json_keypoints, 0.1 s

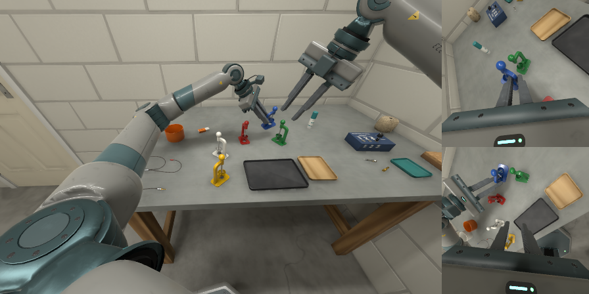R 599 96 1087, 3 36 -93, -28 -89 -35, 34. L 757 203 958, 40 -51 -76, -92 -19 -35, 14. Camera 128 48 1286, 65 42 -63, 54 -84 0
{"right": {"points": [595.8, 52.2, 1198.7, 606.6, 119.9, 1096.5, 591.3, 71.6, 1077.3]}, "left": {"points": [708.5, 264.6, 1048.8, 740.8, 199.9, 951.5, 772.3, 206.5, 963.7]}}

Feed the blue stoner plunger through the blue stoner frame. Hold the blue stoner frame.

{"right": {"points": [596.2, 52.2, 1199.2, 606.5, 119.6, 1096.8, 591.1, 71.3, 1077.8]}, "left": {"points": [748.4, 268.6, 1041.6, 788.6, 204.8, 947.6, 806.8, 211.9, 952.7]}}
